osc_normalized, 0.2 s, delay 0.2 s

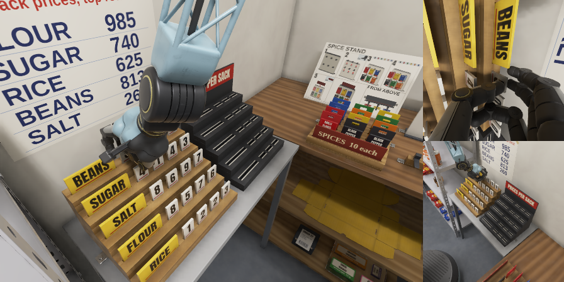R 801 -128 995, 62 -18 -77, 74 -22 64, 4, tips 0 10 162, 30 37 178, 0 37 178, -30 -25 119. Camera 456 196 1364, 29 -74 -61, -93 -37 1

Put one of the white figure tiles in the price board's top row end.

[0.000, 0.000, -0.002, 0.000, 0.000, 0.000, 0.95, 0.000, 0.000, 0.000, 0.000, 0.000, 0.000, 0.000, 0.000, 0.000, 0.000, 0.000, 0.000]
